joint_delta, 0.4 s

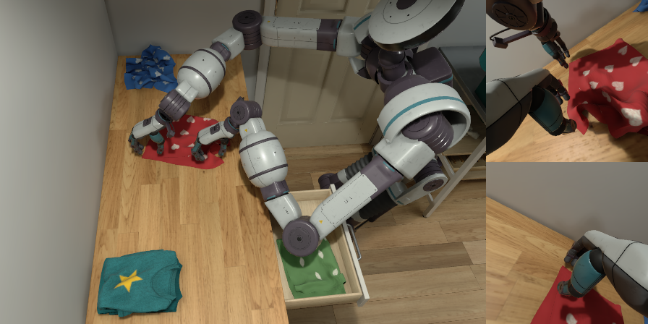R joints 108 29 -91 82 47 -68 72, 905 -76 855, -2 0 -100, 99 -16 -2, 52, tips 21 22 153, 30 94 155, 6 95 154. L joints 72 21 -55 116 16 -103 62, 674 -34 868, 0 0 -100, -100 -6 0, 53, tips 21 -22 154, 30 -95 155, 5 -95 155. Torso joints 424. Base. Camera 719 898 2019, -11 -60 -79, -99 11 5

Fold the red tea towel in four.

R494534504512533584368499t500500500i500500500m499500500 L491514486516474536494499t500499500i500500500m500500500 B500500500
